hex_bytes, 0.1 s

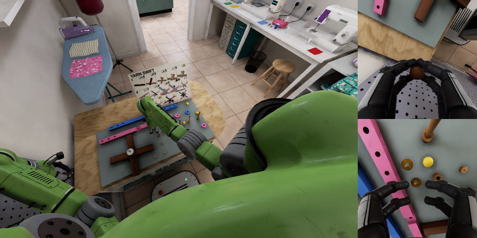R -165 740 373, 0 100 0, 17 0 -99, 28, tips 18 -22 131, 18 22 130, -18 21 130, -18 -22 130. L -510 593 56, 0 100 0, 74 0 -67, 0, tips 19 5 146, 18 -8 145, -18 -13 147, -18 12 146. Base. Camera 786, 0 86 51, 100 0 0

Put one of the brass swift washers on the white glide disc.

80B7FF802801800650C65800800800800800800800800800800800800800800800800800800FFF800800800800800800800800800800800800800800800
